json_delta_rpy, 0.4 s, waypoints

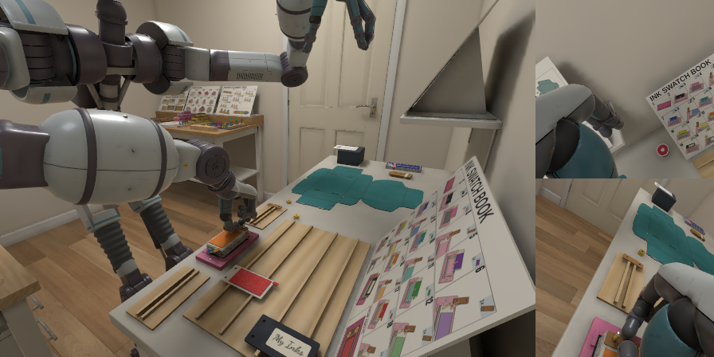R 508 11 37, -1 -1 -100, 9 100 -1, 0, tips 24 44 132, 27 69 135, 8 56 80. L 660 240 496, 0 0 -100, -100 0 0, 119, tips 22 14 152, 30 -130 154, 6 -130 154. Base. Camera 906 -455 412, -51 78 -36, 84 54 -2

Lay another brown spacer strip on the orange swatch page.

{"right": {"position": {"x": 0.2, "y": -0.3, "z": -0.3}, "rotation": {"roll": 0.1, "pitch": -0.5, "yaw": 0.6}, "grip": 0.03, "thumb": {"thumb_x": 0.0, "thumb_y": -4.6, "thumb_z": 0.2}, "index": {"index_x": -1.0, "index_y": 4.8, "index_z": -0.1}, "middle": {"middle_x": 0.0, "middle_y": -0.7, "middle_z": -0.7}}, "left": {"position": {"x": 0.7, "y": -0.5, "z": 0.2}, "rotation": {"roll": 0.1, "pitch": -0.1, "yaw": 0.0}}, "base": {"forward": 0.1, "left": 0.6, "turn_left": 0.0}}
